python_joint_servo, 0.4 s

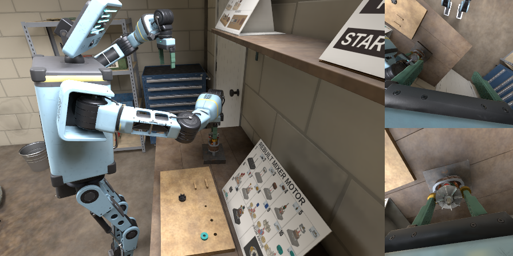R joints 78 25 -65 66 66 -96 68, 571 -210 969, 0 0 -100, 53 85 0, 65. L joints 121 7 -73 71 -74 115 -109, 432 11 1317, 0 0 -100, 0 100 0, 110. Torso joints 512. Base. Camera -54 -992 1547, 46 74 -48, 84 -54 -2
right.servo_j([1.367, 0.433, -1.135, 1.155, 1.159, -1.684, 1.183])
right.gripper.move(0.065)
left.servo_j([2.113, 0.114, -1.267, 1.234, -1.292, 2.010, -1.899])
left.gripper.move(0.110)
torso.move(0.512)
base.move(0.000, 0.000, 0.000)

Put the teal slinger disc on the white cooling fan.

right.servo_j([1.387, 0.440, -1.123, 1.173, 1.170, -1.715, 1.191])
right.gripper.move(0.071)
